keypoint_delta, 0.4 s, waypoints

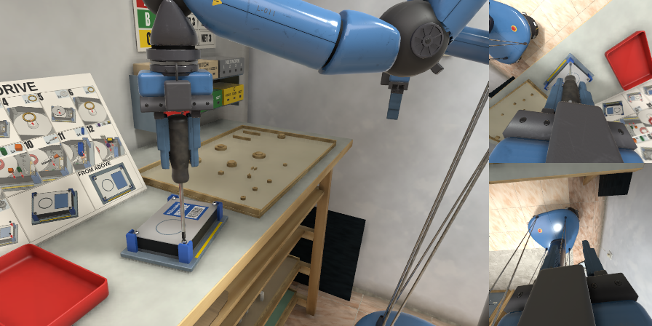R 430 210 967, -1 100 0, 39 0 92, 45. L -92 172 469, 0 100 0, -97 0 -26, 30. Base. Camera 360, 1 36 93, 100 -2 0

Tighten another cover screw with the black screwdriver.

R500500500 L500505500532499500467499499 B500500500
